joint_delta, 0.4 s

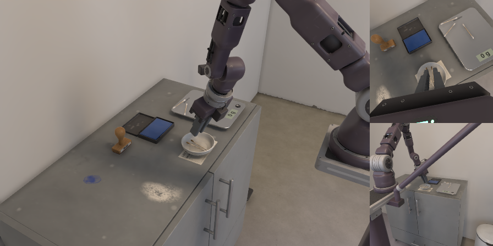R joints -9 45 -3 121 42 -11 -20, 521 -26 69, 38 -11 -92, -27 -96 0, 14. Camera 158 693 672, 40 -71 -59, -87 -49 0

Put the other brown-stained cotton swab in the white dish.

R352401298491495668521550
